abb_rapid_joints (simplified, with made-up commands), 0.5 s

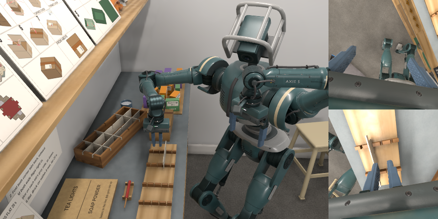R joints 80 44 -79 111 -95 97 16, 423 -167 117, 0 -1 -100, 77 -64 0, 18. L joints -14 134 41 114 137 -89 45, 340 241 342, 0 0 -100, 0 -100 0, 110. Torso joints 333. Base. Camera 1071 782 943, -51 -70 -49, -80 60 -3
T_ROB_R: MoveAbsJ [80.2,43.9,-78.6,110.9,-95.1,97.2,15.8], v10, fine, tool0;
T_ROB_R: g_MoveTo 17.8;
T_ROB_L: MoveAbsJ [-13.8,133.9,40.8,114.0,136.7,-88.8,45.1], v10, fine, tool0;
T_ROB_L: g_MoveTo 110.0;
Set_torso [332.9];
Set_base [0.0,0.0,0.0];

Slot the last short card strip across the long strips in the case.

T_ROB_R: MoveAbsJ [78.8,42.6,-79.4,110.2,-97.0,95.7,18.6], v40, fine, tool0;
Set_base [0.2,0.1,0.0];
